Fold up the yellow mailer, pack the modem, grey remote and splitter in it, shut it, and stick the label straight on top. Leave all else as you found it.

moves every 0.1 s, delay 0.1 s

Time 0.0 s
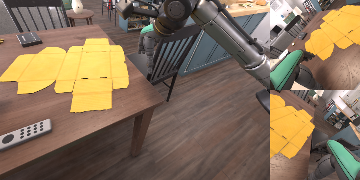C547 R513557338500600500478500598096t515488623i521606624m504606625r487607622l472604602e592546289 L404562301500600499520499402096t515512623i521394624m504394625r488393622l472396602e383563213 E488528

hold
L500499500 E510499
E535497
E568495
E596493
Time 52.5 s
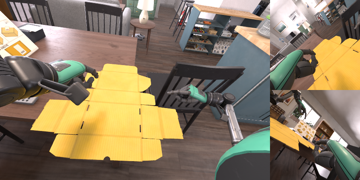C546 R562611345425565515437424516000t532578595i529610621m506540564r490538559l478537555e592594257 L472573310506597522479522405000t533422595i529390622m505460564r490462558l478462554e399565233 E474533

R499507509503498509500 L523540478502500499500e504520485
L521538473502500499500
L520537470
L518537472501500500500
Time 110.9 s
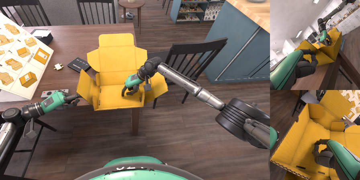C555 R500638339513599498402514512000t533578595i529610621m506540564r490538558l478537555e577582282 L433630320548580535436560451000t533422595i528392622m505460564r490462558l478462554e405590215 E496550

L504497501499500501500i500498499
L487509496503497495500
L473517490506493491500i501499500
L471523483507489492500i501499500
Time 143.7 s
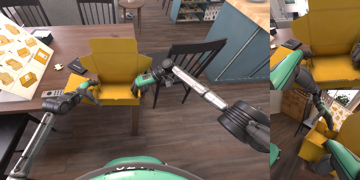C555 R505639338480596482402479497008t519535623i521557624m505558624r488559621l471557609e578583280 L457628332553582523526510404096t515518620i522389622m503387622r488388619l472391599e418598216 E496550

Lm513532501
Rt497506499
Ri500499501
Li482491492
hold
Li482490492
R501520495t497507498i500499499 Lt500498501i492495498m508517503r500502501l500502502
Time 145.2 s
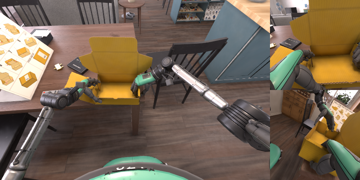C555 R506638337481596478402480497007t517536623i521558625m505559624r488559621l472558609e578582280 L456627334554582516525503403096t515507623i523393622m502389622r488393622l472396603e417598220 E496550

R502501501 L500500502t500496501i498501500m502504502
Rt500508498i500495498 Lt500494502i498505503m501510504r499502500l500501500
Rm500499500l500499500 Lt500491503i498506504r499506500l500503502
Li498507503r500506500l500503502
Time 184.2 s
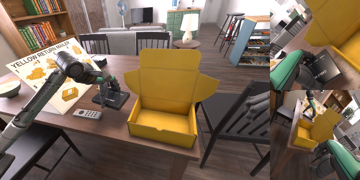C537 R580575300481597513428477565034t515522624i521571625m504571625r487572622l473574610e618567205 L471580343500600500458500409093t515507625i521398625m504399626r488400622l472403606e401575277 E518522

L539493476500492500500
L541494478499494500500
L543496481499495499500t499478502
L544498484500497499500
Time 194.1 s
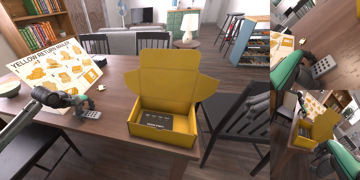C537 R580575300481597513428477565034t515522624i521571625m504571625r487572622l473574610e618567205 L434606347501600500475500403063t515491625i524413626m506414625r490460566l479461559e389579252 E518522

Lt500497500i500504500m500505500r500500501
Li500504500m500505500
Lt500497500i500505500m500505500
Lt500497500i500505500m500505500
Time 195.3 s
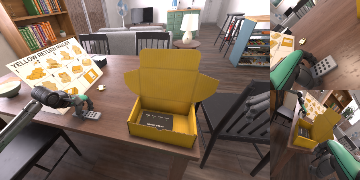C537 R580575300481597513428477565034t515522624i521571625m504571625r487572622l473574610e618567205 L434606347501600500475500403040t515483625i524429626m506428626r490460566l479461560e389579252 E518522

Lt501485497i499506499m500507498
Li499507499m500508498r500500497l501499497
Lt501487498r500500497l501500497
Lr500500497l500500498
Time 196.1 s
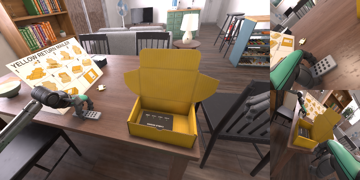C537 R580575300481597513428477565034t515522624i521571625m504571625r487572622l473574610e618567205 L434606347501600500475500403037t515481624i523428625m506428625r490460560l479460554e389579252 E518522

L500487499
L501475500r500499498l500499498
L506464499
L511459497
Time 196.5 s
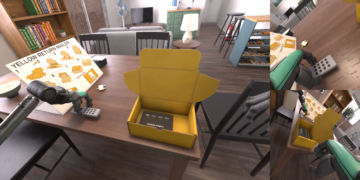C537 R580575300481597513428477565034t515522624i521571625m504571625r487572622l473574610e618567205 L435599347501600500475500403037t515481624i523428626m506428625r490459557l478459552e389577253 E518522

L519459494r499498499
L527463493
L535474491500501500500
L542485490e511496524
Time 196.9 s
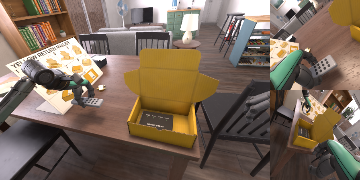C537 R580575300481597513428477565034t515522624i521571625m504571625r487572622l473574610e618567205 L443584345501600500475500403037t515481624i523428626m506428625r490457556l478459551e388571262 E518522

L546493489500501500500e518503525
L547496489500501500500
L547498489500502500500
L547499489
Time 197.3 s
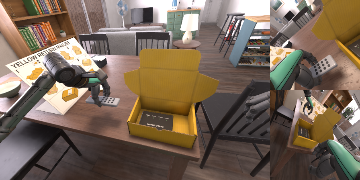C537 R580575301481597513428477565034t515522624i521571625m504571625r487572622l473574610e618567205 L464580340500600500473500404037t515481624i523428626m506428625r490457556l478459551e395571272 E518522

L547499489
L547499489500501499500
L547499489
L547500489500501500500
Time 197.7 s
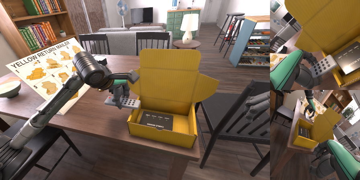C537 R580575301481597513428477565034t515522624i521571625m504571625r487572622l473574610e618567205 L485580335500600499472499404037t515481624i523428626m506428625r490457556l478459551e409575283 E518522

L547501490
L546502491
L546502491
L543502492
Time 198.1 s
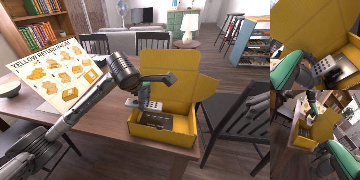C537 R580575301481597513428477565034t515522624i521571625m504571625r487572622l473574610e618567205 L505581331500600499471499404037t515481624i523428626m506428625r490457556l478459551e426578290 E518522

L527501495
L509500498
L500499499
hold
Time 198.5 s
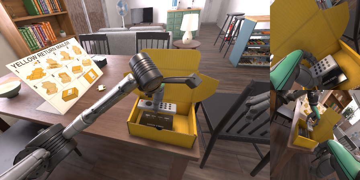C537 R580575301481597513428477565034t515522624i521571625m504571625r487572622l473574610e618567205 L515581329500600499471499404037t515481624i523428626m506428625r490457556l478459551e437578293 E518522

hold
hold
L499510501500501500500
L499520501
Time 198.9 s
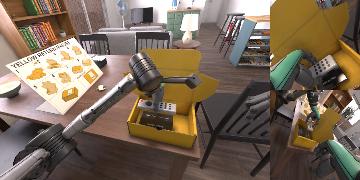C537 R580575301481597513428477565034t515522624i521571625m504571625r487572622l473574610e618567205 L515581329500600499471500404037t515481624i523428626m506428625r490457556l478459551e437578293 E518522

L499524501
L500523501
L500523501
L500522501
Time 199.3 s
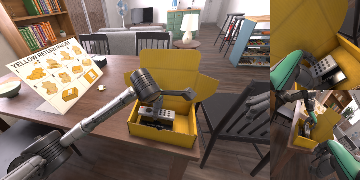C537 R580575301481597513428477565034t515522624i521571625m504571625r487572622l473574610e618567205 L514592330500600499470499405037t515481624i523428626m506428625r490457556l478459551e433581290 E518522

L500518500
L499513500
L499508500
L500504500
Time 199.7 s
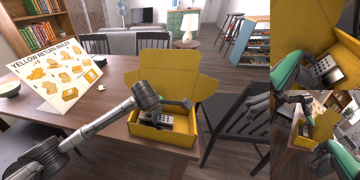C537 R580575301481597513428477565034t515522624i521571625m504571625r487572622l473574610e618567205 L514599330500600499470499405037t515481624i523428626m506428625r490457556l478459551e431584287 E518522

L500501500
Lt500490498i500505499m500506498
Lt500497500i500502500m500502500
Lt500501500i500499500m500499500
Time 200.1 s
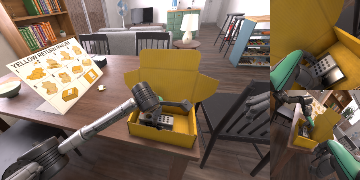C537 R580575301481597513428477565034t515522624i521571625m504571625r487572622l473574610e618567205 L514600330500600499470499405038t515481624i524428626m506428625r490457556l478459551e431585286 E518522

L500500499t500501500i500498500m500498500
Lt500501500i500498500m500498500
L500500500t500502500i500497500m500497500
Lt500505500i500493500m500494500r500501501l500501501
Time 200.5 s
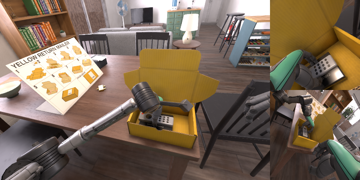C537 R580575301481597513428477565034t515522624i521571625m504571625r487572622l473574610e618567205 L514600330500600499470499405042t515483624i524426626m507426625r490457556l478459551e431585286 E518522

Lt500507500i500489500m500490500r500501502l501502503
Lt500505500i500489500m500490500r500502506l501502505
Li500494500m500492500r500501504
Li500500499r500501507
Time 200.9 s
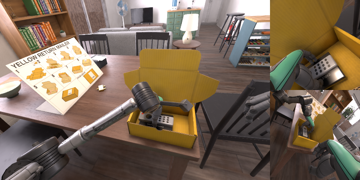C537 R580575301481597513428477565034t515522624i521571625m504571625r487572622l473574610e618567205 L514600330500600499470499405057t515489624i524416626m507418625r490459559l479461554e431585286 E518522

Li500502500l500500502
Li500502500r500501503
Lm499500500r500500502l500500502
Lr500500501
Lm500501500l501500502
hold
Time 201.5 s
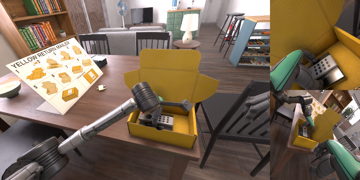C537 R580575301481597513428477565034t515522624i521571625m504571625r487572622l473574610e618567205 L514600330500600499470499405060t515490624i524416625m506414625r490460566l478461558e431585286 E518522

L500497500m500502500
L500487500m500502500e501494506
L499474499t500503500i500497500m500498500
L494463500t500509500i500491500m500492500
L488459501
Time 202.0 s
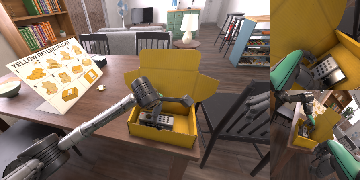C537 R580575301481597513428477565034t515522624i521571625m504571625r487572622l473574610e618567205 L514595330500600499470499405060t515490624i524416625m506415625r490460566l479461559e432582288 E518522

L473467504
L459480508500499500500
L453490512500496500500
L452495515500494500500
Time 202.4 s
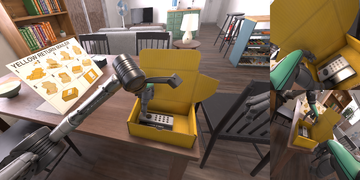C537 R580575301481597513428477565034t515522624i521571625m504571625r487572622l473574610e618567205 L503581332500600500471500404076t515499624i524408625m506408625r490460566l479461559e426578290 E518522

L453498517500493500500e465492488
L453499519500492500500
L454499521500492501500
L455500522500492501500
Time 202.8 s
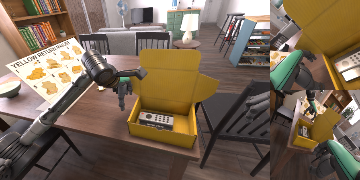C537 R580575301481597513428477565034t515522624i521571625m504571625r487572622l473574610e618567205 L483580339501600500481500402076t515499624i524408625m506408625r490460566l479461559e411575285 E518522

L458502526500491500500
L460503530500491500500
L465505534500491500500
L469506538501490500500
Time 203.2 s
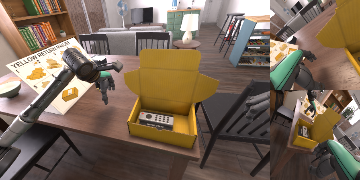C537 R580575301481597513428477565034t515522624i521571625m504571625r487572622l473574610e618567205 L466580349501600499492500400076t515499624i524408625m506408625r490460566l479461559e403572281 E518522

L474507542501490501500
L479508544500491501500
L482510545500491500500
L483510546501490500500
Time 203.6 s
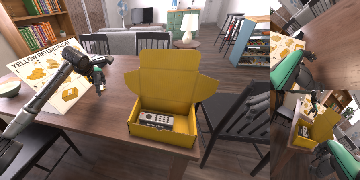C537 R580575301481597513428477565034t515522624i521571625m504571625r487572622l473574610e618567205 L452584369500600499508499400076t515499624i524408625m506408625r490460566l479461559e406571284 E518522

L483509546501490501500
L483509546501491501500
L483509546502491500500
L485508543502492500500
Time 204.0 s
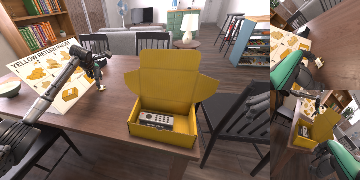C537 R580575301481597513428477565034t515522624i521571625m504571625r487572622l473574610e618567205 L445587386500600499520499402076t515499624i524408625m506408625r490460566l479461559e416567292 E518522

L492505527501495501500
L499501509
hold
hold
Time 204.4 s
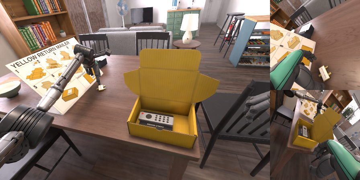C537 R580575300481597513428477565034t515522624i521571625m504571625r487572622l473574610e618567205 L439591401500600499530499404076t515499624i524408625m506408625r490460566l479461559e424562298 E518522

hold
L500500500
L500505500t500497500i500501500m500502500
L500515501t500492500i500504500m500504500r500500498l500500498
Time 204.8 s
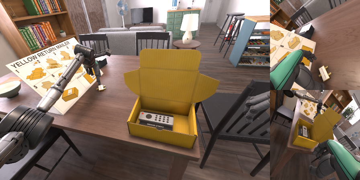C537 R580575301481597513428477565034t515522624i521571625m504571625r487572622l473574610e618567205 L439590401500600500530500404076t515499624i524408625m506408625r490460566l479461559e424563298 E518522

L499521502t500497500i500501500m500501500r500500499l500499500
L499522501t500502500r500500501l500500501
L500521500r500500501
L500519500
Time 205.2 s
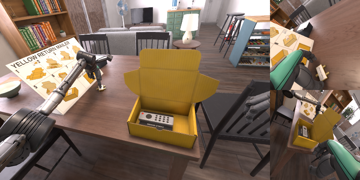C537 R580575301481597513428477565034t515522624i521571625m504571625r487572622l473574610e618567205 L439598401500600500530500404071t515495624i524409625m506409625r490460566l479461559e424565297 E518522

L499515500
L499512500
L500507500
hold
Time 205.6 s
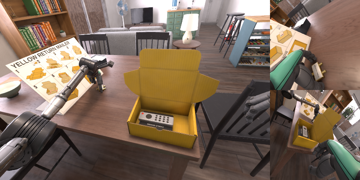C537 R580575301481597513428477565034t515522624i521571625m504571625r487572622l473574610e618567205 L439605401500600500530500404074t515497624i524409625m506409625r490460566l479461560e425567296 E518522

hold
Lt500497500i500503500m500503500
Lt500495500i500505500m500505500
Lm500505500
Lt500495500i500505500m500505500
